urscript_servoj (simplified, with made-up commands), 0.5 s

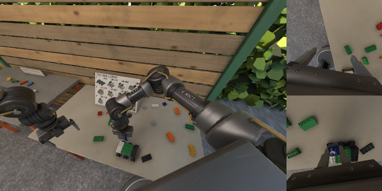R joints 86 -2 -111 101 -71 -8 41, 406 -4 90, 0 0 -100, -47 -88 0, 30. L joints 110 38 -128 115 -61 4 -166, 473 296 190, 0 0 -100, 52 -85 0, 110. Torso joints 792. Base. Camera 128 -26 712, 68 -24 -70, -33 -94 0
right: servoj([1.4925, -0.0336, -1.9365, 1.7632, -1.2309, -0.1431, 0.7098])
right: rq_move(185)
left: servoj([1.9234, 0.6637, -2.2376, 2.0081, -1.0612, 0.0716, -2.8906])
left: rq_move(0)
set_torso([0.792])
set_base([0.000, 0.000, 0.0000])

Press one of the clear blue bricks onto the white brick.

right: servoj([1.4971, -0.1419, -1.9744, 1.7246, -1.1897, -0.1333, 0.8923])
right: rq_move(210)
left: servoj([1.9270, 0.6631, -2.2363, 2.0092, -1.0633, 0.0753, -2.8889])
set_torso([0.790])
